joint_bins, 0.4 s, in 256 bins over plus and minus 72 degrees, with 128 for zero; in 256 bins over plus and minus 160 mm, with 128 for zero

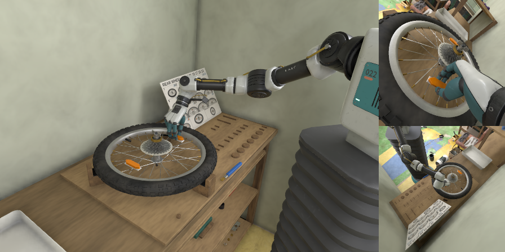R joints 18 54 56 86 -74 -74, 401 -576 893, 1 0 -100, 76 65 1, 16, tips 15 30 124, 25 61 126, 5 62 125, -10 43 55, -22 42 51. Torso joints 444. Base. Camera 647 453 1477, -25 -86 -45, -96 26 4

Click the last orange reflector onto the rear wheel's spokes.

131 126 123 126 128 125 4 128 128 128 128 128 128 128 128 128 128 128 128 128 128 128 128 128 128 128
